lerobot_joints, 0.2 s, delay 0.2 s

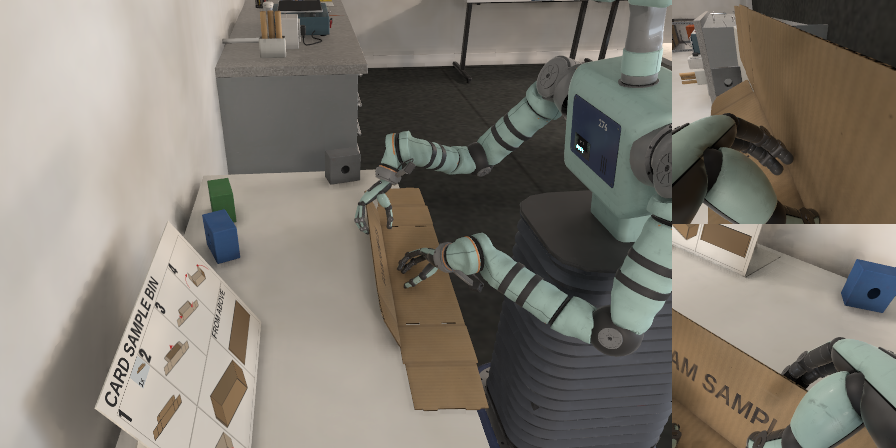R joints 32 26 -14 102 69 -92 66, 520 -126 815, -18 48 -86, 98 6 -17, 41, tips 13 12 104, 17 64 105, 4 67 105. L joints 21 14 -37 104 34 -54 -45, 467 -15 746, 71 -2 -70, 0 100 -3, 43, tips 12 -12 104, 18 -67 105, 3 -67 105. Torso joints 212. Base. Camera 695 955 1511, -6 -84 -53, -100 7 -1
{"right_j1.pos": 31.7, "right_j2.pos": 25.8, "right_j3.pos": -14.4, "right_j4.pos": 102.2, "right_j5.pos": 69.1, "right_j6.pos": -92.3, "right_j7.pos": 66.4, "right_grip.pos": 51, "right_thumb_x.pos": 13.1, "right_thumb_y.pos": 12.0, "right_thumb_z.pos": 104.3, "right_index_x.pos": 17.4, "right_index_y.pos": 64.5, "right_index_z.pos": 105.3, "right_middle_x.pos": 3.6, "right_middle_y.pos": 66.6, "right_middle_z.pos": 105.2, "left_j1.pos": 20.8, "left_j2.pos": 13.6, "left_j3.pos": -37.2, "left_j4.pos": 103.8, "left_j5.pos": 33.7, "left_j6.pos": -54.2, "left_j7.pos": -45.3, "left_grip.pos": 53, "left_thumb_x.pos": 12.4, "left_thumb_y.pos": -11.6, "left_thumb_z.pos": 104.3, "left_index_x.pos": 17.9, "left_index_y.pos": -66.9, "left_index_z.pos": 105.3, "left_middle_x.pos": 3.5, "left_middle_y.pos": -66.8, "left_middle_z.pos": 104.9, "t1.pos": 212.5, "forward.pos": 0.0, "left.pos": 0.0, "turn_left.pos": 0.0}

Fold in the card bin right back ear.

{"right_j1.pos": 30.1, "right_j2.pos": 33.2, "right_j3.pos": -6.7, "right_j4.pos": 95.0, "right_j5.pos": 80.7, "right_j6.pos": -90.5, "right_j7.pos": 60.0, "right_grip.pos": 52, "right_thumb_x.pos": 12.7, "right_thumb_y.pos": 12.0, "right_thumb_z.pos": 104.1, "right_index_x.pos": 17.4, "right_index_y.pos": 66.5, "right_index_z.pos": 105.4, "right_middle_x.pos": 3.6, "right_middle_y.pos": 66.9, "right_middle_z.pos": 105.5, "left_j1.pos": 21.0, "left_j2.pos": 13.5, "left_j3.pos": -37.4, "left_j4.pos": 102.6, "left_j5.pos": 33.1, "left_j6.pos": -54.8, "left_j7.pos": -45.4, "left_grip.pos": 50, "left_thumb_x.pos": 12.3, "left_thumb_y.pos": -11.8, "left_thumb_z.pos": 103.9, "left_index_x.pos": 21.9, "left_index_y.pos": -61.3, "left_index_z.pos": 105.4, "left_middle_x.pos": 3.5, "left_middle_y.pos": -66.9, "left_middle_z.pos": 104.8, "t1.pos": 211.9, "forward.pos": -0.1, "left.pos": 0.2, "turn_left.pos": 0.0}
